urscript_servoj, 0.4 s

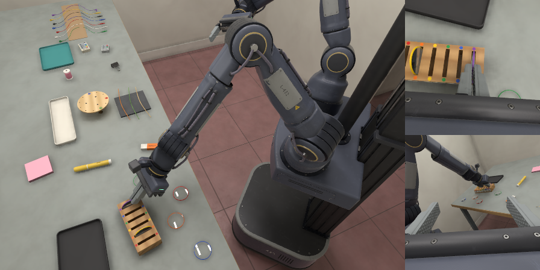R joints 1 27 -8 104 69 84 68, 444 -61 1077, -2 100 -7, 94 -1 -33, 110. L joints -14 44 -60 105 65 1 147, 481 522 855, 35 54 -77, 83 -55 0, 3. Torso joints 467. Camera 154 777 1609, 26 -58 -78, -90 -43 2
servoj([0.0168, 0.4707, -0.1474, 1.8098, 1.1970, 1.4621, 1.1867]) # right
rq_move(0) # right
servoj([-0.2396, 0.7757, -1.0499, 1.8369, 1.1408, 0.0161, 2.5674]) # left
rq_move(249) # left
set_torso([0.467])

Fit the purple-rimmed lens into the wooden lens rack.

servoj([-0.2390, 0.7772, -1.0497, 1.8363, 1.1413, 0.0174, 2.5679]) # left
rq_move(221) # left
